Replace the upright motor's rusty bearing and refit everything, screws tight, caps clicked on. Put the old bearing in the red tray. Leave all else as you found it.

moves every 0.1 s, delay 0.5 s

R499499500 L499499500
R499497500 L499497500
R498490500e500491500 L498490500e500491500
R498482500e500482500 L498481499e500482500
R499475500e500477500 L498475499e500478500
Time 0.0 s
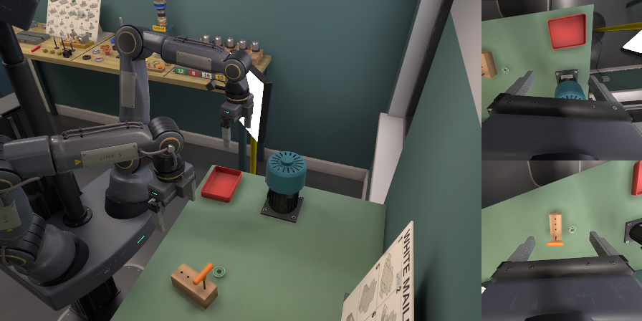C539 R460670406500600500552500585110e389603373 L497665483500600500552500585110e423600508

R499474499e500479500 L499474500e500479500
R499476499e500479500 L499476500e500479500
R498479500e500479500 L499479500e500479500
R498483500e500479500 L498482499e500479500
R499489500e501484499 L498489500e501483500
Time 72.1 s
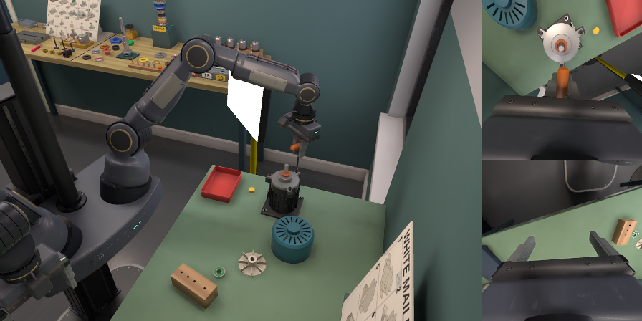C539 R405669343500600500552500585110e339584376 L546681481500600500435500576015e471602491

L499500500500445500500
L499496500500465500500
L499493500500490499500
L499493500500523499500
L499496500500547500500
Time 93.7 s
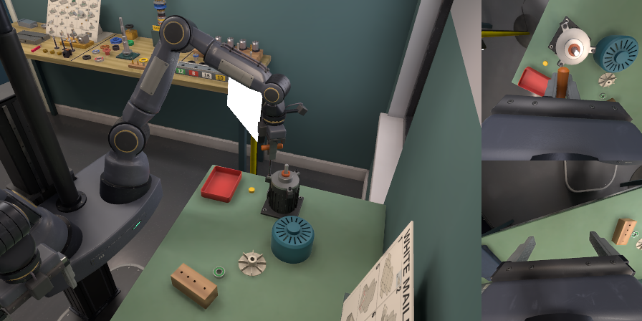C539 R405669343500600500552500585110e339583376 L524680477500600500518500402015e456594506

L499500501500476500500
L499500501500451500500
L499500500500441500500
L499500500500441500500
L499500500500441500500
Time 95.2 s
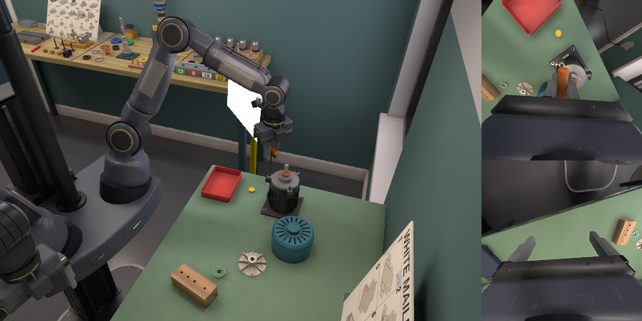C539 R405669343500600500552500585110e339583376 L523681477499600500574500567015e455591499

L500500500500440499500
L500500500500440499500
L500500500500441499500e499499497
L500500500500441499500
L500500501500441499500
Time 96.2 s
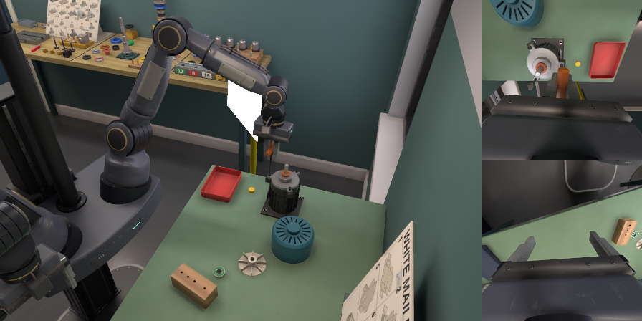C539 R405669343500600500552500585110e339583376 L523681477499600500402499518015e454589492

L499493500500490499500
L500493500500523500500
L499496500500547500500
L499499501500558500500
L499499501500560500500
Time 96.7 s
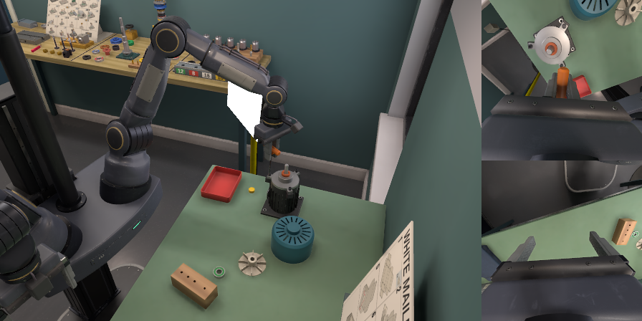C539 R405670343500600500552500585110e339583376 L523681477500600500429500430015e453588488

L499499501500560500500
L499499500500561500500
L499499500500561500500
L499499500500560500500
L499499500500561500500
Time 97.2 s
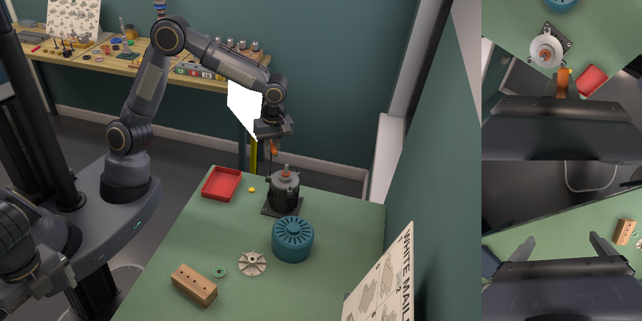C539 R405669343500600500552500585110e339583376 L523679477500600500400500499015e453589491

L499500501500561500500
L499500501500559501500
L499499501500560500500
L499499500500560500500
L498499500500560500500
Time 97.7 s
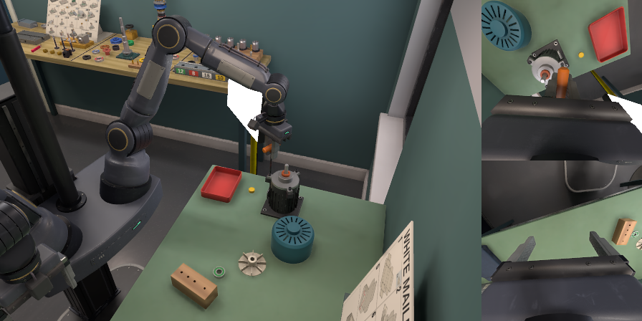C539 R405669343500600500552500585110e339583376 L524679477500600500447500585015e454589494

L499499500500560500500
L499499500500560500500
L499499500500561500500
L499500500500560500500
L499499500500560500500
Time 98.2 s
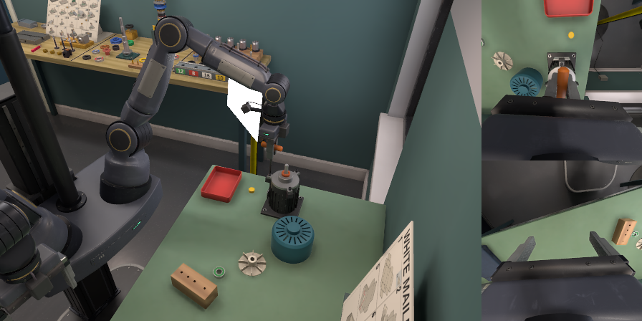C539 R405669343500600500552500585110e339583376 L523679477500600500561500579015e455591498

L499499501500560500500
L499499501499560500500
L499499500499560500500
L499499500500561500500
L499500500500557500500
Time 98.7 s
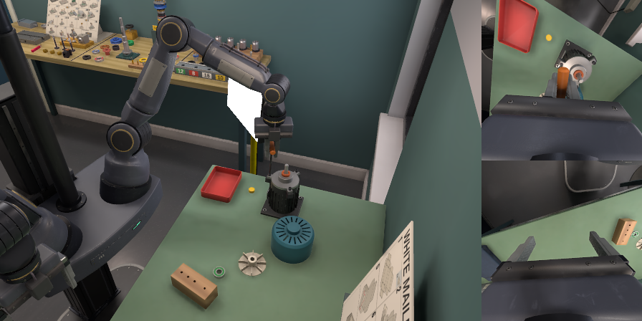C539 R405669343500600500552500585110e339583376 L524679477500600501598500481015e455592501

L499503500500536500500
L499506500
L499504500500502499500
hold
hold
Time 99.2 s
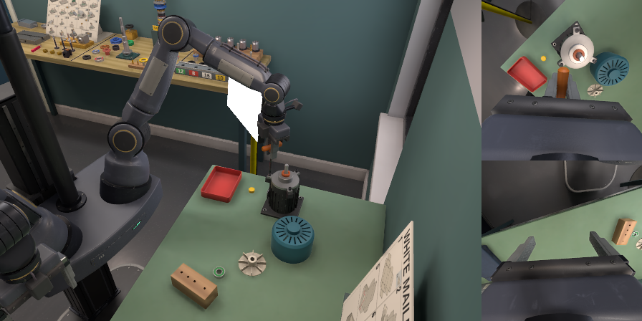C539 R405669343500600500552500585110e339583376 L524680477500600500528500404015e456593505

hold
L499500501500475500500
L499500501500450500500
L499500500500440500500
L499500500500441500500e500499497
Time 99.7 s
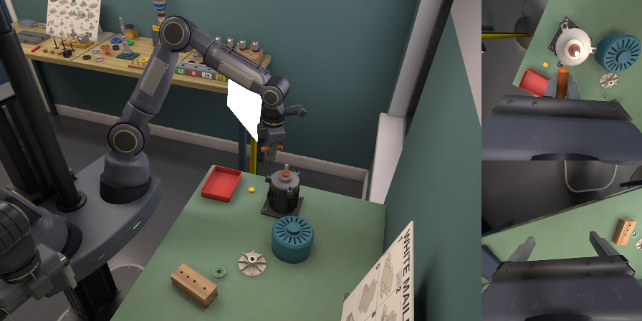C539 R405669343500600500552500585110e339583376 L523681477500600500516500401015e456593505

L499500500500440500500
L499500500500441500500
L499500500500441500500
L499500500500441500500
L499500500500440500500
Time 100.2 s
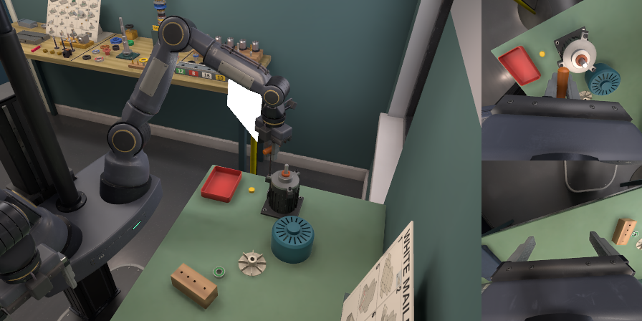C539 R405669343500600500552500585110e339583376 L523681477500600500582500443015e456592503

L499500500500440499500
L499500500500440499500
L500500500500441500500
L500500500500439500500
L500500500500440499500
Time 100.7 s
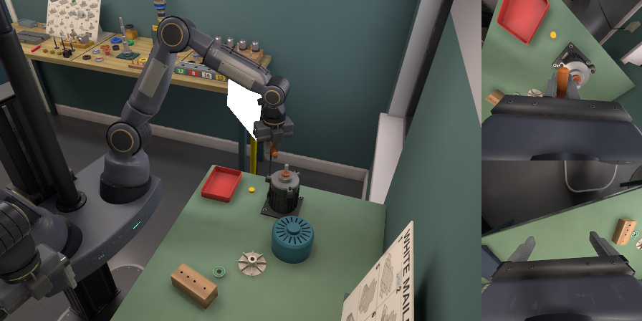C539 R405669343500600500552500585110e339583376 L523681477499600500588500547015e456591500

L500500500500441499500
L500500500500440499500
L500500500500440499500
L500500500500441499500
L500500500500439499500
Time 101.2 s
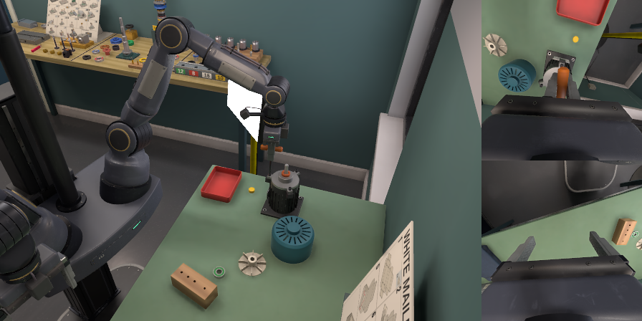C539 R405669343500600500552500585110e339583376 L523681477499600500507500600015e455590497

L500500500500441499500
L500500500500441499500
L500500500500441499500
L500500501500439499500
L500499501500445499500
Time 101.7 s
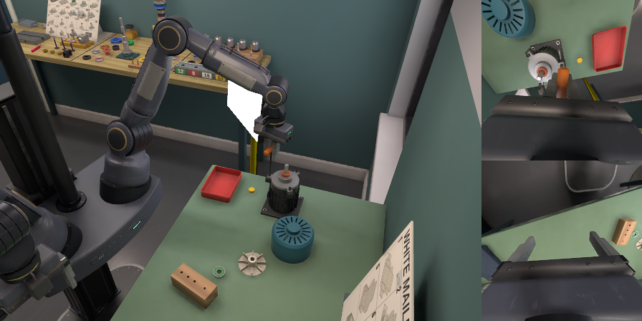C539 R405669343500600500552500585110e339583376 L523681477499600500414499551015e455589493

L499496500500466499500
L499493500500491499500
L499493500500522499500
L499496501500547500500
L499499501500558500500
